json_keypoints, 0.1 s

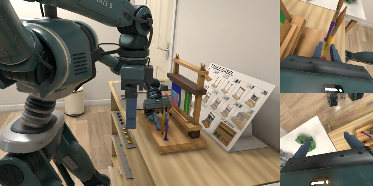R 302 -264 266, 0 0 -100, 0 100 0, 110. L 420 44 68, 21 -76 -61, -96 -26 0, 26. Base. Camera 313 -747 483, 1 94 -33, 100 0 4
{"right": {"points": [302.4, -264.5, 386.0, 302.4, -329.5, 266.0, 302.4, -199.5, 266.0]}, "left": {"points": [394.8, 134.8, 141.6, 397.6, 37.4, 67.8, 442.4, 49.6, 68.0]}, "base": [0.0, 0.0, 0.000]}

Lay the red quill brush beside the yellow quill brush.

{"left": {"points": [393.2, 143.3, 147.6, 396.0, 45.9, 73.8, 440.8, 58.1, 74.0]}, "base": [0.0, 0.1, 0.000]}
